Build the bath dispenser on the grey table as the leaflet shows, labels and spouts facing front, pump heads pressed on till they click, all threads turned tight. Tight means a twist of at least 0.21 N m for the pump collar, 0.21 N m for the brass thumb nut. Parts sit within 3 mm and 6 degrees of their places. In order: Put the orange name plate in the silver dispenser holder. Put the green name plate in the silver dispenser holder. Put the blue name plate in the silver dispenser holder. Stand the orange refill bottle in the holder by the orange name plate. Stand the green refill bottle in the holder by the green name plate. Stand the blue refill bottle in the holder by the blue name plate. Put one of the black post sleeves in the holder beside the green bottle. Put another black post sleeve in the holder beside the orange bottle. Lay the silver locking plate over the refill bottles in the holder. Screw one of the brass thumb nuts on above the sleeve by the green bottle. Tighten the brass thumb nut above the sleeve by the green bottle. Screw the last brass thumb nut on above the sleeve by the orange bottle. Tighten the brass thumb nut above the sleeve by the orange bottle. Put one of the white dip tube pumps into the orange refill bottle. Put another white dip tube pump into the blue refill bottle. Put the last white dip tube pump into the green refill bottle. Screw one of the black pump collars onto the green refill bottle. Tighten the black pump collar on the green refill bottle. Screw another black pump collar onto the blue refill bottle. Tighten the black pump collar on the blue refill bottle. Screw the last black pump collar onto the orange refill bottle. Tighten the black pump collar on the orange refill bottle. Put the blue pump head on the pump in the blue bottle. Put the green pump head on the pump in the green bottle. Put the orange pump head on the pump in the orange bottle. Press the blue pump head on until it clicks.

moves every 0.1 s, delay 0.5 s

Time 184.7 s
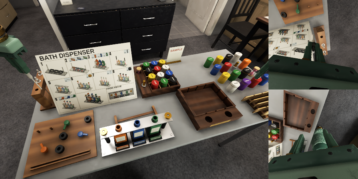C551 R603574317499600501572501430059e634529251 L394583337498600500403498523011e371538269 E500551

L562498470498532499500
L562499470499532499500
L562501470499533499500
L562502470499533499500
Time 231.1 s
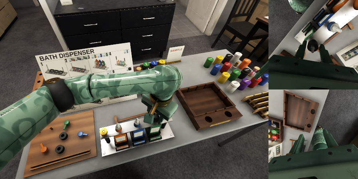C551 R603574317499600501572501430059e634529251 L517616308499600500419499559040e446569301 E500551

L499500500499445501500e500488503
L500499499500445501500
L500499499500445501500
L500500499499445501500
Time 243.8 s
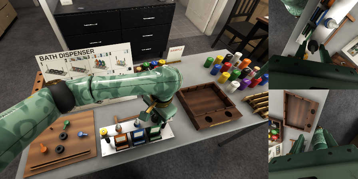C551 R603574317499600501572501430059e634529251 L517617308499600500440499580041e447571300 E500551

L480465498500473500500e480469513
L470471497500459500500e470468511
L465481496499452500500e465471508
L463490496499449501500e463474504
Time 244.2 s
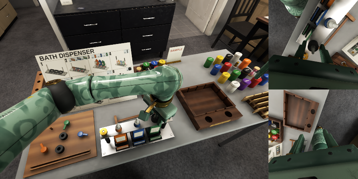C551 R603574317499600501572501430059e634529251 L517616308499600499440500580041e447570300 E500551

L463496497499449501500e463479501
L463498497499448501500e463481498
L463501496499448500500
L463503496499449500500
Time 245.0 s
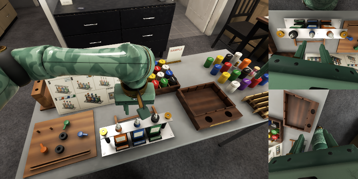C551 R603574317499600501572501430059e634529251 L495600305500600501401500486041e423549305 E500551

L463508497499449500500
L463509497499449500500
L463511496500449501500
L464512496500449501500
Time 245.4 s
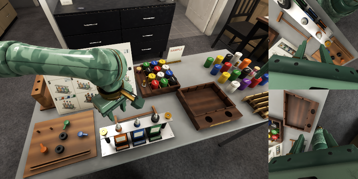C551 R603574317499600501572501430059e634529251 L480602304500600501437501422041e408543301 E500551

L464513497500450500500
L464514497500450500500
L464514496499450500500
L464516497499449500500
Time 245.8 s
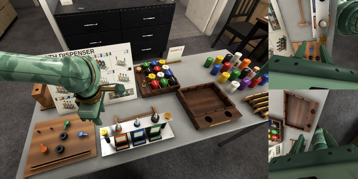C551 R603574317499600501572501430059e634529251 L465606303500600501506501400041e394541293 E500551

L463517497500449501500
L464519497500450501500
L464521497500450500500
L464525497500450500500
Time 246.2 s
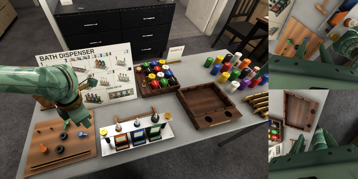C551 R603574317499600501572501430059e634529251 L449612301499600502572502431041e382541283 E500551

L464529497500450500500
L470532497500457500500
L479531498501471500500
L488524499501484500500
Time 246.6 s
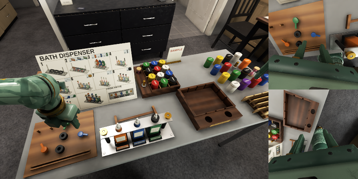C551 R603574317499600501572501430059e634529251 L434619299498600500600502498041e372543271 E500551

hold
L499502500
hold
hold
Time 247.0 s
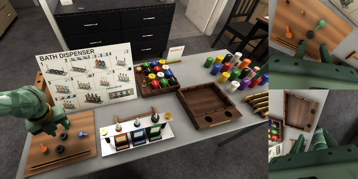C551 R603574317499600501572501430059e634529251 L420631298499600499578502563041e367547260 E500551

L500510500
L500519500
L500522500
L499518500500500500500
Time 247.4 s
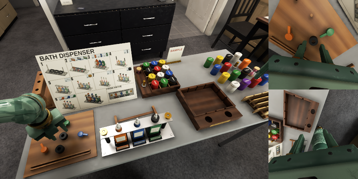C551 R603574317499600501572501430059e634529251 L416637298499600500568501573041e367549259 E500551

L500511500
hold
hold
hold
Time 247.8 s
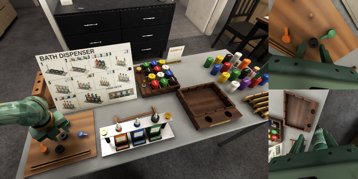C551 R603574317499600501572501430059e634529251 L416643298498600500568501573041e367550260 E500551

L500499500500500500478
hold
hold
L500500499
L501493499
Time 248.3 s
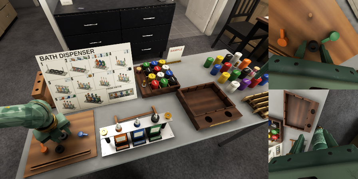C551 R603574317499600501572501430059e634529251 L416647298498600500568501573041e369553262 E500551

L505481500
L515469501500503500500
L528461501500506500500e505487514
L540458501500508500500
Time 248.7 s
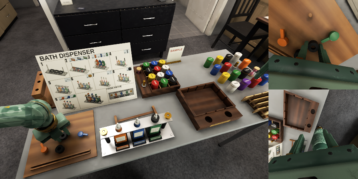C551 R603574317499600501572501430059e634529251 L416647298498600500568501573031e369553262 E500551

L546459501499508500500
L550461501499509500500
L552464501499510500500
L553466501500510500500
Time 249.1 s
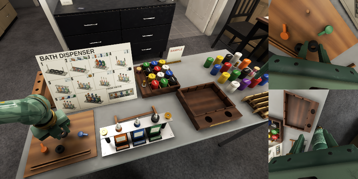C551 R603574317499600501572501430059e634529252 L421637298499600500570501571031e368550261 E500551

L554468501500510500500
L555470502500511500500
L556472502499511500500
L556473502500510499500
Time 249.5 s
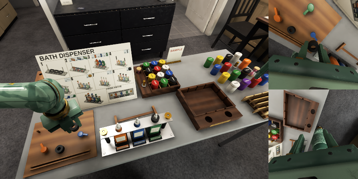C551 R603574317499600501572501430059e634529251 L440620299499600500579501562031e375545274 E500551

L558476502500511499500
L558481502500511499500
L559488502500511499500
L550499501500509499500
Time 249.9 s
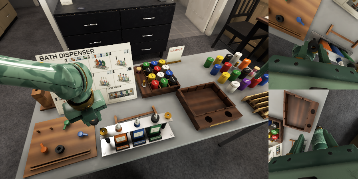C551 R603574317499600501572501430059e634529251 L463607301498600500587502549031e392537292 E500551

L533511501500506499500
L516515501501503499500e515517503
L505509501501501499500
hold
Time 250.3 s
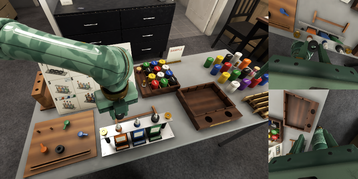C551 R603574317499600501572501430059e634529251 L487598302498600500594502535031e415529303 E500551

hold
hold
hold
hold
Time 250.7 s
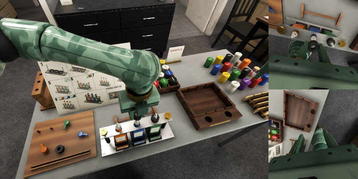C551 R603574317499600501572501430059e634529251 L500602303498600500596502527031e430532307 E500551

L499500500
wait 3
L500506500
L500514500
L499517500
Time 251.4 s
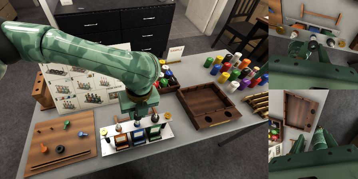C551 R603575317499600501572501430059e634529252 L500603303498600501596501528031e430534307 E500551

L500515499500500499500
L500512499
L500510499
L499509500
L500509500
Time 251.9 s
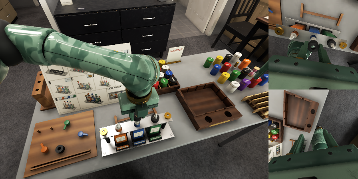C551 R603575317499600501572501430059e634529252 L500605303498600501596502527031e430536307 E500551

L500509500
L500508499
hold
hold
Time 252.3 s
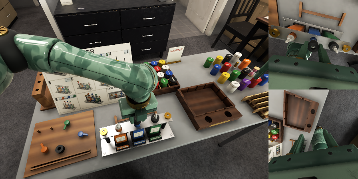C551 R603575317499600501572501430059e634529252 L500611303499600501596501528031e430540307 E500551

hold
L500501500500523500500
L500501500500546500500e497515499
L500501500500555500500
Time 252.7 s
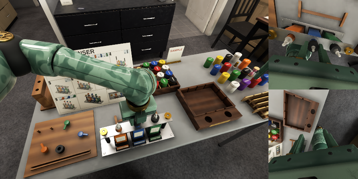C551 R603575317499600501572501430059e634529251 L500615303499600500596501527031e430543307 E500551

L500501500500556499500
L500501500500556499500
L500501500500556500500e497517498
L500501500500556500500
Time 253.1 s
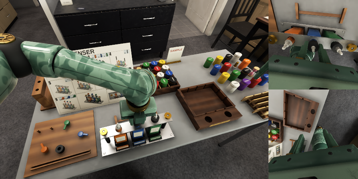C551 R603575317499600501572501430059e634529252 L500615303499600501600501506031e430543307 E500551

L500500500500556499500
L500500500500557499500
L500500499501557500500e499517496
L500500499501556500500
